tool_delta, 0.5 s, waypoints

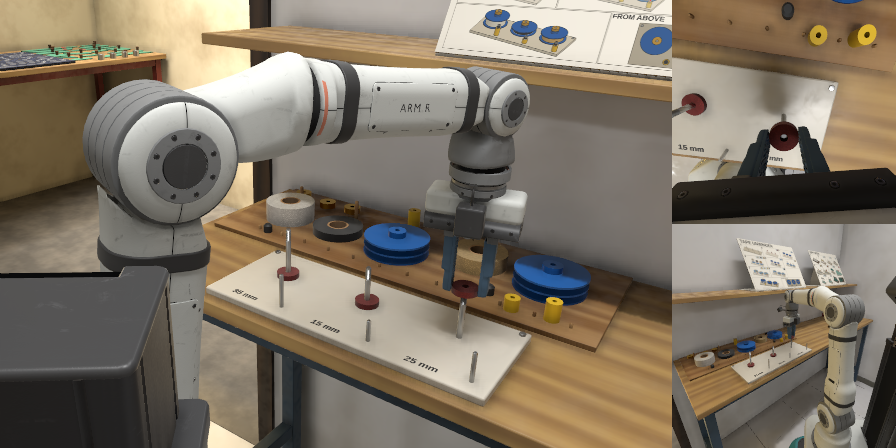R 172 354 680, 0 100 0, 93 0 -36, 32. Base. Camera 438, 1 38 92, 100 -3 0

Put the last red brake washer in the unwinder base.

R500500513500500500490 B500500500
